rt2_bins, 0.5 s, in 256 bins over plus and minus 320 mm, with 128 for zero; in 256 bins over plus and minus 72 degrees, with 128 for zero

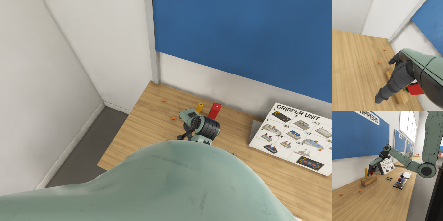R 461 1 176, 0 -4 -100, 86 50 -2, 79, tips 19 -10 148, 23 122 150, 8 53 95, -14 48 80. Base. Camera 95 16 942, 49 12 -86, 24 -97 0

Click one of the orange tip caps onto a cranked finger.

0 132 130 125 127 128 127 96 128 131 128 128 124 129 128 129 126 128 128 128 128 128 128
